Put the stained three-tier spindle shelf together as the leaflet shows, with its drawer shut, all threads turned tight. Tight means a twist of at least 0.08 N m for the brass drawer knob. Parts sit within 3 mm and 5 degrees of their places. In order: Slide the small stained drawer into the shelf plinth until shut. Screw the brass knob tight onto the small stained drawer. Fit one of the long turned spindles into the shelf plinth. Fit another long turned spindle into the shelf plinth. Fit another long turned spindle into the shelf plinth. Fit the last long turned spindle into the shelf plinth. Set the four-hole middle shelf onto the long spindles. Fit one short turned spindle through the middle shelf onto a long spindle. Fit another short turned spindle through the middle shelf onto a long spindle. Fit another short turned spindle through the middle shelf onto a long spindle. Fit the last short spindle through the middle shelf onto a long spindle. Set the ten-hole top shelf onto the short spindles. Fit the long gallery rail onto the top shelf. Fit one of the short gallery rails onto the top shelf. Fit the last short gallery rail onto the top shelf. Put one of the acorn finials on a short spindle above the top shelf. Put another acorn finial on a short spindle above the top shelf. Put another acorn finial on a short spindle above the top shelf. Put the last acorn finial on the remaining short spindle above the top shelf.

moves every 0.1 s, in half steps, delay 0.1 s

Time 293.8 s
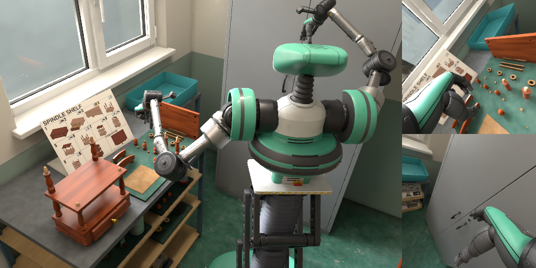C535 R628639643500600499496501600096t515488623i521606624m504606625r487607622l472604602e682633567 L449722587500600500550500414037t515479624i523427626m506428625r490460566l478461560e479702489

L554548574501508498500
L545554562501508498500
L535560549500506500500
L525562536502504501500
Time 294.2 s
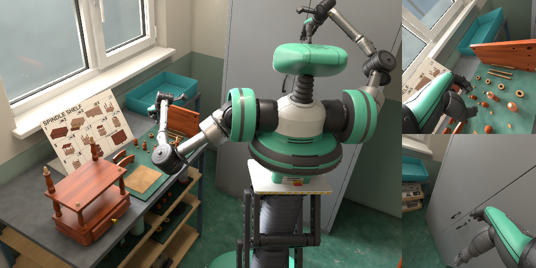C535 R628639643500600499496501600096t515488623i521606624m504606625r487607622l472604602e682633567 L460733601500600499545499411037t515479624i523427626m506428625r490460566l478461560e477702497

L518556525
L510544513
L502528504501500498500
L500514500
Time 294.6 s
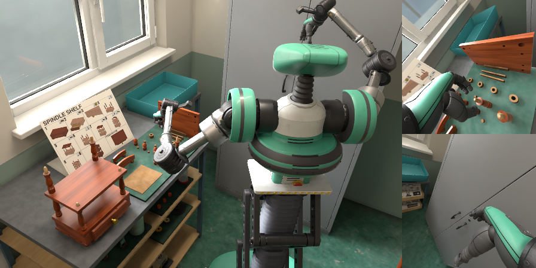C535 R628639643500600499496501600096t515488623i521606624m504606625r487607622l472604602e682633567 L464743606499600500544500410037t515479624i523427626m506428625r490460566l478461560e479704499

hold
hold
hold
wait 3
L500510497
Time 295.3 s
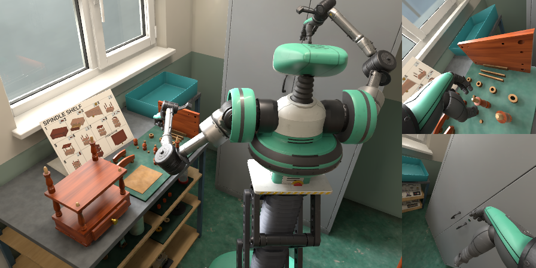C535 R628639643500600499496501600096t515488623i521606624m504606625r487607622l472604602e682633567 L464744606500600500544500410037t515479624i523427626m506428625r490460566l478461560e479704499

L498522496
L498536496
L498544499
L498542499
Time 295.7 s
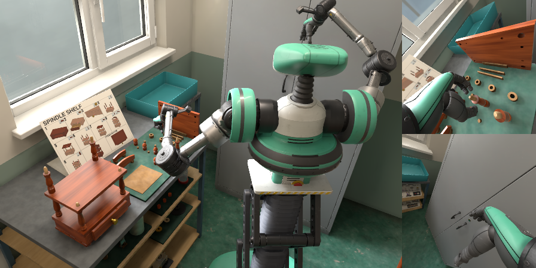C535 R628639643500600499496501600096t515488623i521606624m504606625r487607622l472604602e682633567 L463751605500600500544500410037t515479624i523427626m506428625r490460566l478461560e481706498

L500528500
L501514498
hold
hold
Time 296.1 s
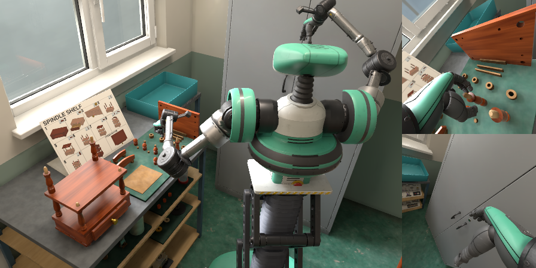C535 R628639643500600499496501600096t515488623i521606624m504606625r487607622l472604602e682633567 L463755605500600500544500410037t515479624i523427626m506428625r490460566l478461560e482707498

hold
Lt500496500i499502500m499502500
Lt500492499i500504499m499504499
Lt501490498i500504499m499504499
Lt501490498i500504499m499504499
Lt501491498i500504499m499504499
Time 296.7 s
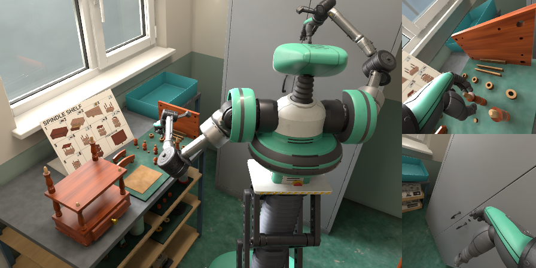C535 R628639643500600499496501600096t515488623i521606624m504606625r487607622l472604602e682633567 L463755605500600500544500410026t515472624i523431625m505431625r490460566l478461560e482707498

Lt501491498i500504499m499504499
Lt501491497i500504499m500504498
Lt501491497m500504498
Lm500504498
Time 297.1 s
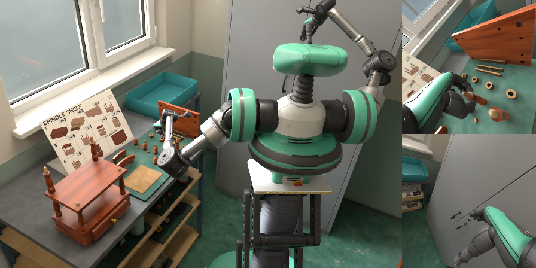C535 R628639643500600499496501600096t515488623i521606624m504606625r487607622l472604602e682633567 L463755605500600500544500410017t516465622i523432624m504435624r490460566l478461560e482707498

Li499505499
hold
hold
L500488503
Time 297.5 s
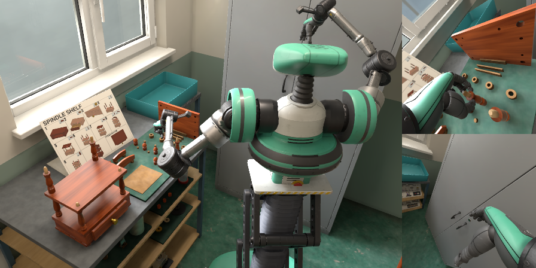C535 R628639643500600499496501600096t515488623i521606624m504606625r487607622l472604602e682633567 L463755605500600500544500410017t516465622i523432625m504435623r490460566l478461560e482707498

L500472503
L498446496499500502500
L494428488e479474491
L485420470496498505500
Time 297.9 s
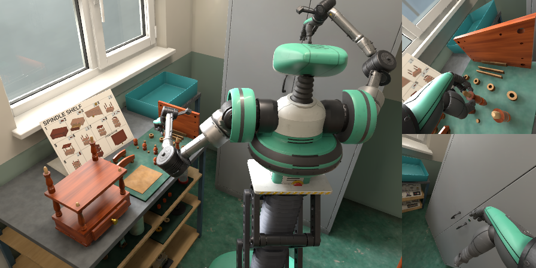C535 R628639643500600499496501600096t515488623i521606624m504606625r487607622l472604602e682633567 L463747605499600500544500410016t516465622i523432625m504436623r490460566l478461560e479704497

L478422454495494506500
L467428435491492508500
L460434422490490510500
L455438415490488510500
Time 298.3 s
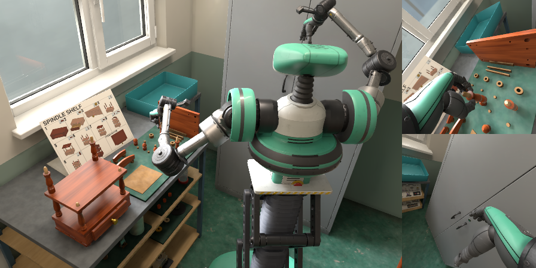C535 R628639643500600499496501600096t515488623i521606624m504606625r487607622l472604602e682633567 L458734596495600497547499412016t517464622i523432624m504436623r490460566l478461560e477701492

L455442412490488510500
L453444411491488508500
L453448408491486508500
L451452407492486507500
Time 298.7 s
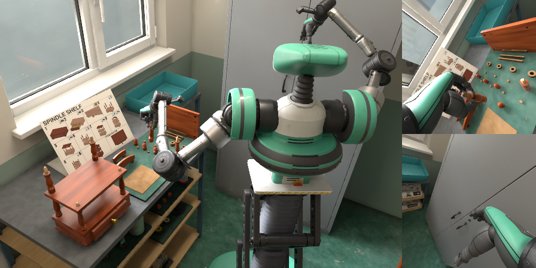C535 R628639643500600499496501600096t515488623i521606624m504606625r487607622l472604602e682633567 L449721578489599491554498416016t517464622i523432624m504436623r490460566l478461560e480700483

L451454404495484506500
L450456403495484506500
L449460400496484505500e522500464
L449462400498484506500
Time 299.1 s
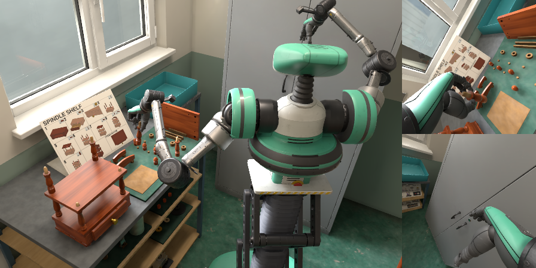C535 R628639643500600499496501600096t515488623i521606624m504606625r487607622l472604602e682633567 L437711557486598486564498423016t517464622i523432624m504436623r490460566l478461560e486702473

L448462399498482506500
L448462402498482506500
L448464402499482504500
L449464400499484504500
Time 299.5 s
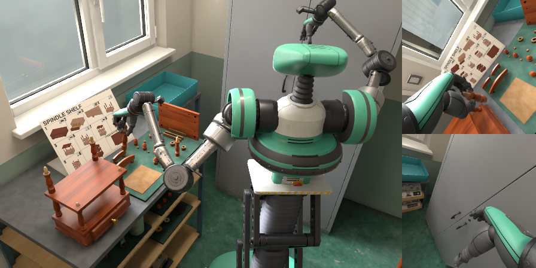C535 R628639643500600499496501600096t515488623i521606624m504606625r487607622l472604602e682633567 L427703536484597484573500431016t517464622i523432624m504436623r490460566l478461560e490702468

L452464400499484504500e509490479
L453464398500482503500e506486479
L456466398502482501500
L460468396503480500500
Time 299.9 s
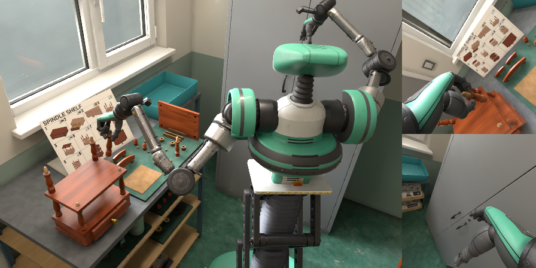C535 R628639643500600499496501600096t515488623i521606624m504606625r487607622l472604602e682633567 L417696518484597483580502439016t517464622i523432624m504436623r490460566l478461560e491701465

L461472395506480499500
L466474393508480496500
L471476389509478495500
L473478386511478493500
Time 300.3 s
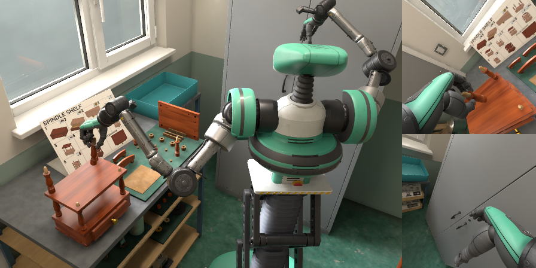C535 R628639643500600499496501600096t515488623i521606624m504606625r487607622l472604602e682633567 L409690494489598486588503453016t517464622i523432624m504436623r490460566l478461560e491698463

L475480388513478493500
L477486394513480493500
L482496404512480494500
L484510421509484495500
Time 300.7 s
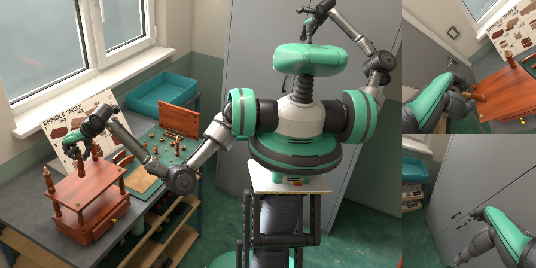C535 R628639643500600499496501600096t515488623i521606624m504606625r487607622l472604602e682633567 L404687471496600495594502467016t517464622i523432624m504436623r490460566l478461560e489694461

L488522439507488495500
L491538460505492497500
L496546476501494498500
L499542489
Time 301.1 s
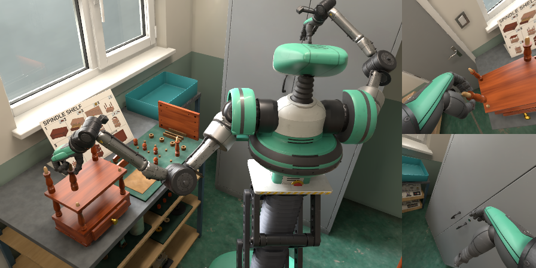C535 R628639643500600499496501600096t515488623i521606624m504606625r487607622l472604602e682633567 L402691461500600500596500474016t517464622i523432624m504436623r490460566l478461560e490694460

L500530497
L500514500
hold
L500500500
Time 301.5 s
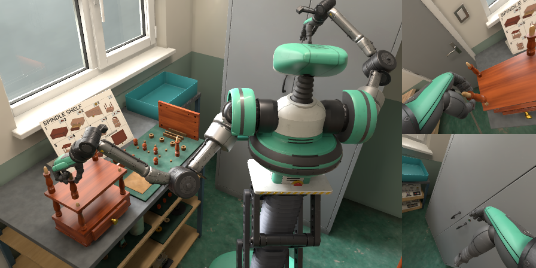C535 R628639643500600499496501600096t515488623i521606624m504606625r487607622l472604602e682633567 L401698459500600499597500475016t517464622i523432624m504436623r490460566l478461560e492697460

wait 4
L500500500
L501504498498500499500
L503508500495500496500
L504510498494500495500
L503510500495500496500
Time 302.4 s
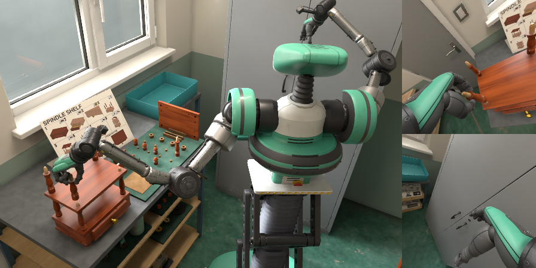C535 R628639643500600499496501600096t515488623i521606624m504606625r487607622l472604602e682633567 L402699459501600498597499475016t517464622i523432624m504436623r490460566l478461560e493697460

L501512498495500496500
L501512498
L501510498
L500510500
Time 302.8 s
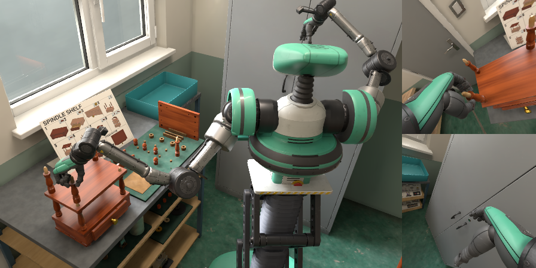C535 R628639643500600499496501600096t515488623i521606624m504606625r487607622l472604602e682633567 L402702459504600495597495475016t517464622i523432624m504436623r490460566l478461560e493697459

L500510500
L500510500
L500510500
L500510500
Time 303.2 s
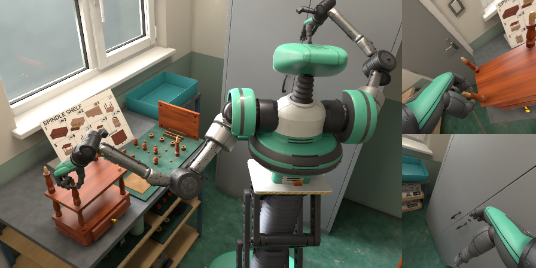C535 R628639643500600499496501600096t515488623i521606624m504606625r487607622l472604602e682633567 L402704459503600495597495475016t517464622i523432624m504436623r490460566l478461560e494698460

L500508500
L502506501
L502506501
L500506500
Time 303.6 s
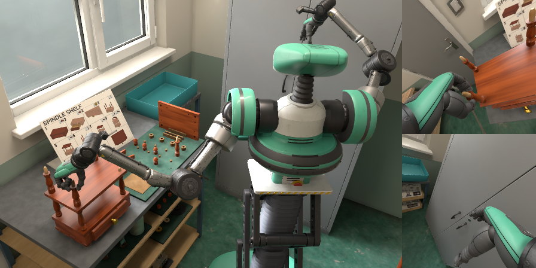C535 R628639643500600499496501600096t515488623i521606624m504606625r487607622l472604602e682633567 L402706459503600495597495475016t517464622i523432624m504436623r490460566l478461560e495699460

L500498500
L500498500
hold
hold
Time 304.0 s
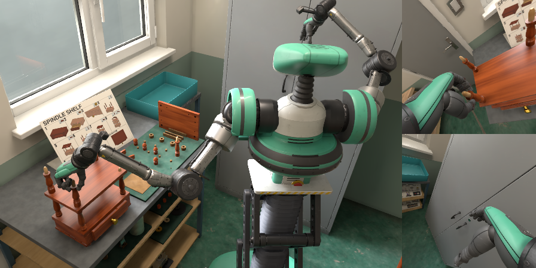C535 R628639643500600499496501600096t515488623i521606624m504606625r487607622l472604602e682633567 L402706459503600495597495475015t516464622i523432624m504436623r490460566l478461560e494699460

hold
hold
L500498500t500494498
Lt500498500i500502500m500501500
L500496500t500501500i500499500m500499500
